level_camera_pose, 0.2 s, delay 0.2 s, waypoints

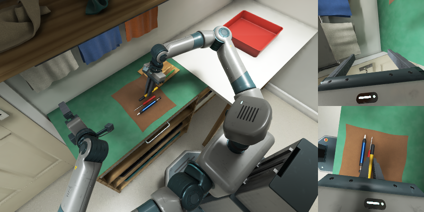R -61 832 597, -26 94 -22, -67 -1 74, 13. L -358 652 345, -61 42 67, 29 91 -31, 128. Base. Camera 903, 0 85 52, 100 0 0
R485708399474594478433499574013 L410663336439542567529591469128 B500500500

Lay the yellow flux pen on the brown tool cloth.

R482715389474594478433499574011 L411663336439542568528591468128
